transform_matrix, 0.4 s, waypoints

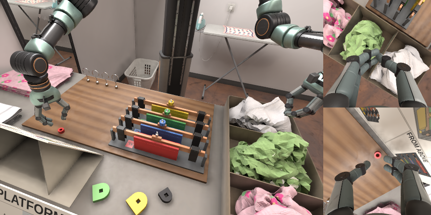R 344 -625 907, 0 0 -100, 34 -94 0, 30, tips 0 -24 146, 12 23 147, -12 23 147. L 588 180 1046, 1 -42 -91, -100 0 -1, 0, tips 0 6 144, 12 -3 146, -12 -3 146. Base. Camera 898 -358 1397, -74 21 -64, 22 97 6
right matrix: 0.939 0.343 -0.001 0.344 0.343 -0.939 0.002 -0.625 0.000 -0.002 -1.000 0.907; gripper: 0.030; thumb: 0.000 -0.024 0.146; index: 0.012 0.023 0.147; middle: -0.012 0.023 0.147
left matrix: 0.000 -1.000 0.006 0.588 -0.908 -0.002 -0.419 0.180 0.419 -0.005 -0.908 1.046; gripper: 0.000; thumb: 0.000 0.006 0.144; index: 0.012 -0.003 0.146; middle: -0.012 -0.003 0.146
base: 0.000 0.000 0.000

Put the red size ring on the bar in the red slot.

right matrix: 0.936 0.352 0.006 0.344 0.352 -0.936 -0.005 -0.625 0.004 0.006 -1.000 0.859; middle: -0.012 0.023 0.146
left matrix: -0.001 -1.000 0.006 0.587 -0.907 -0.002 -0.420 0.180 0.420 -0.006 -0.907 1.047; thumb: 0.000 0.005 0.144; index: 0.012 -0.002 0.146; middle: -0.012 -0.002 0.146
